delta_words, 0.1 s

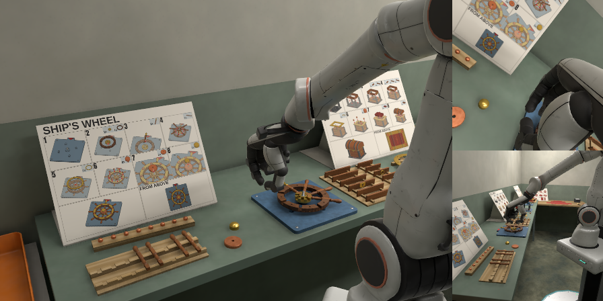R 94 488 930, 2 100 1, -48 0 88, 2, tips 24 50 155, 25 84 157, 9 62 105, -14 58 94, -31 55 84. Base. Camera 603, 0 38 92, 100 1 0

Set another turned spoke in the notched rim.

R left 55 up 2 near 26 tipnear 1 ccw 16 tipleft 1 open 1t500500500i500500500m500500500r500500499l500500500 B500500500
